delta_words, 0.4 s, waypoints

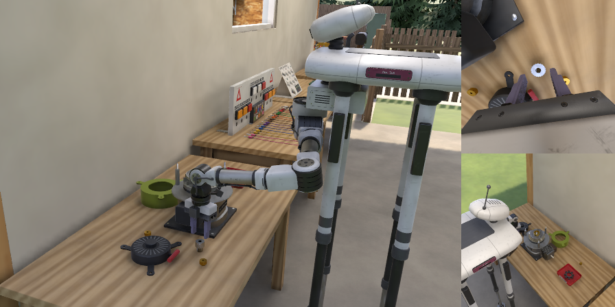R -83 774 1328, -1 100 0, 83 0 -56, 47. Base. Camera 850, 1 33 94, 100 -3 0

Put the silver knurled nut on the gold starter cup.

R down 43
